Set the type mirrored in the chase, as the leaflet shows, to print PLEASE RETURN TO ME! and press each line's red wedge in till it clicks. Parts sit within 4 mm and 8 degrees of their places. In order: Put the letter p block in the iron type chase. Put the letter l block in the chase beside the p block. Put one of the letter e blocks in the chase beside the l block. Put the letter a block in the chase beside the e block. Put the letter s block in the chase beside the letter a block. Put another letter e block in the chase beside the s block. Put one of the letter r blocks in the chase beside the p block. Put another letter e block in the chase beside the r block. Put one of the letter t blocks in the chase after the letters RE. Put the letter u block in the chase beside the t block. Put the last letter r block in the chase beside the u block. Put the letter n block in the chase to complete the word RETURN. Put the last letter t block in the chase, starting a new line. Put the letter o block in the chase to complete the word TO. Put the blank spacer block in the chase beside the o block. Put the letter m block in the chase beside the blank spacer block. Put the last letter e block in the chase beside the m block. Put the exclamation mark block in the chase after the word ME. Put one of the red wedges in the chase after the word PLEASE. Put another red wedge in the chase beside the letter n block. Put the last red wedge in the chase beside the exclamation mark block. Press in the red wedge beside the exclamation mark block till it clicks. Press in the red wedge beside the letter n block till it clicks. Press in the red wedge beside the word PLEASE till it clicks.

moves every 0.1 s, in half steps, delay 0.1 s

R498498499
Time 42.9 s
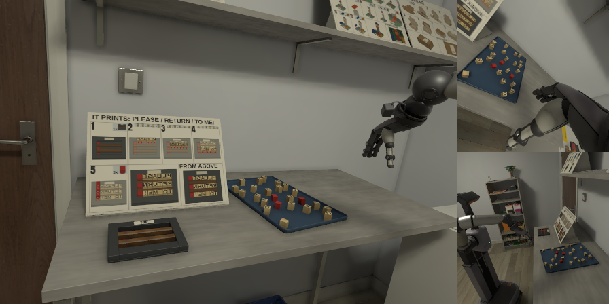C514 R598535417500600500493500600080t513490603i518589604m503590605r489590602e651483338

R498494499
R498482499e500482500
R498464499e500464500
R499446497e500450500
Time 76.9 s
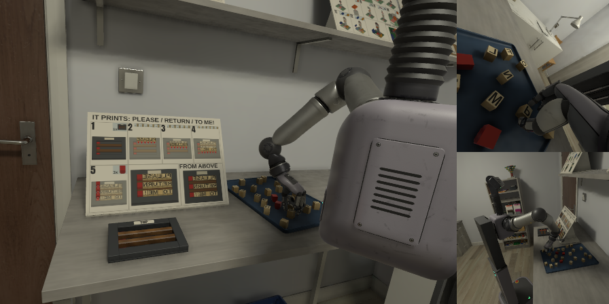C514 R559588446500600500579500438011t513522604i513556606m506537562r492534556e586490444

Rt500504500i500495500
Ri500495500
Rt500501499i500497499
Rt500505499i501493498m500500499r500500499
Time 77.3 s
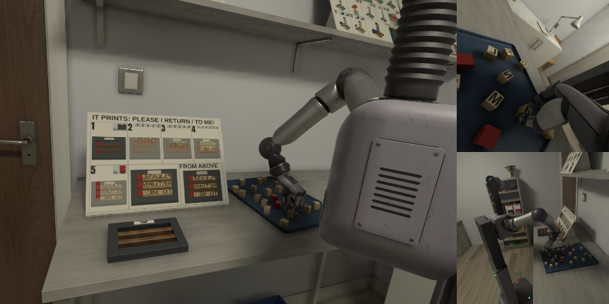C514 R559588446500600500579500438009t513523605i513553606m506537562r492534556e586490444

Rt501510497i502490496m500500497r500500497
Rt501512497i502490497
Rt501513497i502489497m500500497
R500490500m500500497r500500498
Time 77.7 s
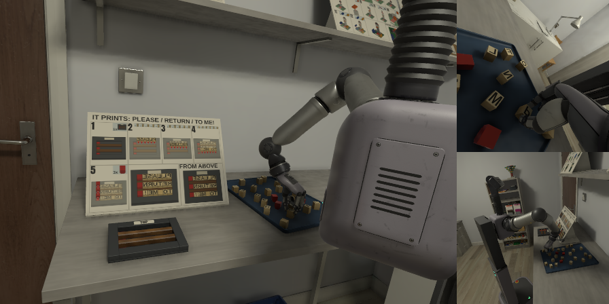C514 R559588446500600500579500438008t513524604i514552605m506537560r492534553e586490444

R500480500r500500498
R499464497t501511497i501488496m500500497r500500498
R493456496e513480489
R462458486498504499500m500500498r500500498
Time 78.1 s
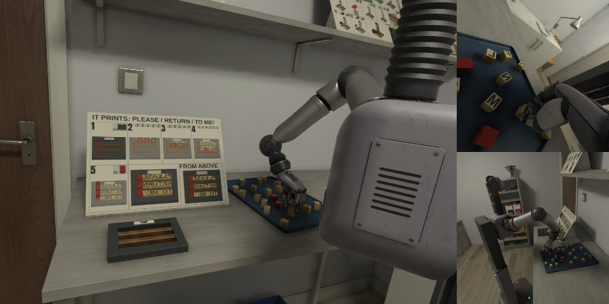C514 R559584446500600500579500439007t513525604i513552606m506537556r492534551e587487443

R425464475497510496500m500500498r500500498
R388474467496516495500
R366482462494518494500m500500498r500501498
R353490457493520496500
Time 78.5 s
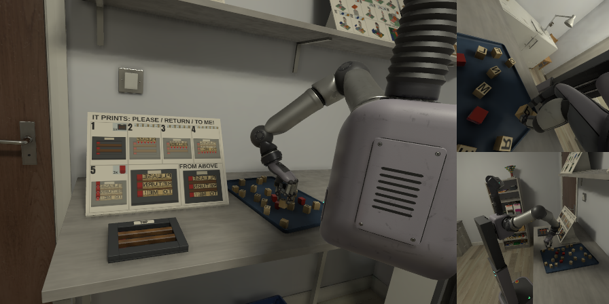C514 R545578442502600499575498434007t513525604i513552605m506537554r492534549e576487444

R348494452493522496500
R349496448493524496500
R350496446493524496500m500501499r500501499
R350498446493524496500
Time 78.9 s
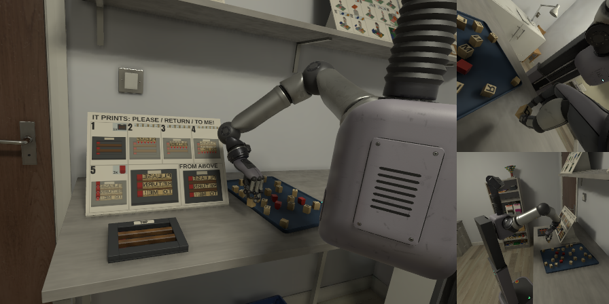C514 R516577433506600493564491423007t513525604i513552605m506537553r492535548e553491442

R351498444494524499500
R352500441494526499500
R355502440494526499500
R366506441493526496500
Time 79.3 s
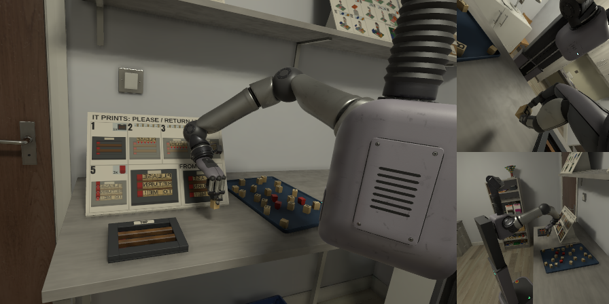C514 R493577425507599489553487416008t513525604i513552605m506538552r492536547e534500434

R380510444495524497500
R405514453496520498500
R430514462497516501500
R458512477497510501500
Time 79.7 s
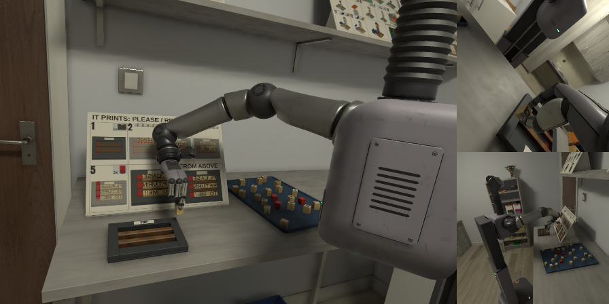C514 R473579416507599485541483410008t513525604i513552605m506538552r492536547e521511424

hold
hold
R499500497
R502500496502502501500
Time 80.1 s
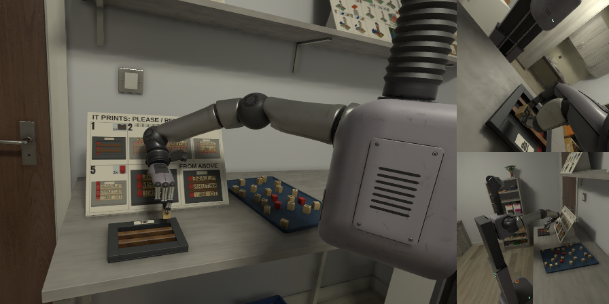C514 R469580414507598483538482409008t513525604i513552605m506538552r492536547e519514423

hold
hold
R500498500500500500500
hold
